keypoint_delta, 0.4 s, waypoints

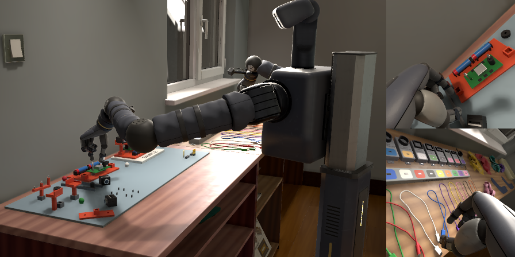R 242 339 2162, 8 100 4, -27 -1 96, 13, tips 15 27 124, 15 66 126, 7 44 74, -10 40 66, -22 39 60. L -336 452 1591, 0 100 0, 85 0 -52, 14, tips 15 -26 124, 15 -67 125, 6 -44 74, -10 -40 66, -22 -39 59. Base. Camera 551, 0 21 98, 100 -2 0

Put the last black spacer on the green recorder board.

R500500500499501505502501497t500500500i500500500m500500500r500500500l500500500 L498551433498501503505501496t500500500i500501500m500500500r500500500l500500500 B500500500
